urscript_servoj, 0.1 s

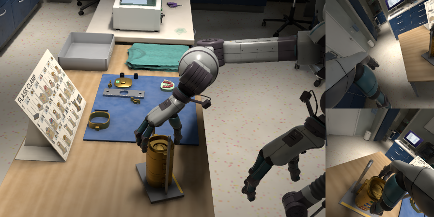R joints 105 17 -73 100 47 -87 59, 745 151 177, 1 -1 -100, 95 30 1, 97, tips 22 -1 153, 33 116 155, 9 116 155. L joints 83 111 -38 136 81 -73 58, 476 491 322, 1 0 -100, -92 -39 -1, 119, tips 22 14 152, 30 -130 154, 6 -130 154. Torso joints 434. Base. Camera 792 1243 1019, -4 -84 -54, -100 2 4
servoj([1.8298, 0.2977, -1.2781, 1.7507, 0.8213, -1.5100, 1.0356]) # right
rq_move(48) # right
set_thumb([0.022, -0.001, 0.153]) # right
set_index([0.033, 0.116, 0.155]) # right
set_middle([0.009, 0.116, 0.155]) # right
servoj([1.4443, 1.9336, -0.6569, 2.3699, 1.4172, -1.2735, 1.0078]) # left
rq_move(0) # left
set_thumb([0.022, 0.014, 0.152]) # left
set_index([0.030, -0.130, 0.154]) # left
set_middle([0.006, -0.130, 0.154]) # left
set_torso([0.434])
set_base([0.000, 0.000, 0.0000])

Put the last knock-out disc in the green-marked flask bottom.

servoj([1.8506, 0.2917, -1.2539, 1.7449, 0.8515, -1.5337, 1.0244]) # right
rq_move(47) # right
set_base([0.000, 0.000, 0.0001])
